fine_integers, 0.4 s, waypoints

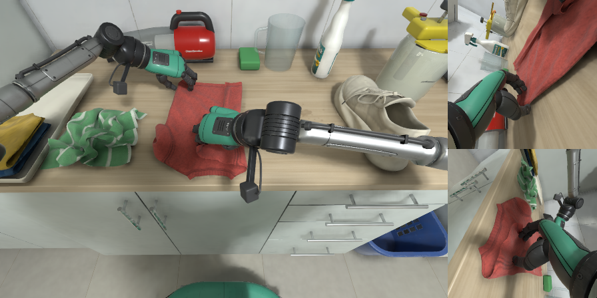R 453 12 902, 51 -6 -86, 25 96 8, 45, tips 15 17 124, 24 77 125, 6 77 125, -10 40 67, -21 39 60. L 670 128 898, 42 -12 -90, 0 99 -13, 33, tips 15 -23 124, 24 -71 125, 6 -71 126, -10 -40 66, -21 -39 59. Base. Head 0 46. Camera 130 0 1295, 61 0 -80, 0 -100 0
45324,1212,90187,3625,25784,181,4539,1516,1666,12450,2364,7680,12536,646,7730,12541,-978,4011,6655,-2087,3943,5959,66980,12817,89794,-350,26978,-1788,3272,1462,-2289,12408,2409,-7059,12526,645,-7063,12559,-968,-4040,6611,-2101,-3901,5936,0,0,0,11,8013

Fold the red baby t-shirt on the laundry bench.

45657,2231,90161,3567,25839,-74,5938,1488,849,12454,2363,8399,12538,650,8458,12543,-985,3943,6602,-2149,3946,5965,67011,12838,89642,-348,26990,-1819,3444,1554,-2115,12434,2406,-7056,12524,639,-6984,12553,-971,-4046,6589,-2075,-3902,5936,20,-2,-1,16,8012
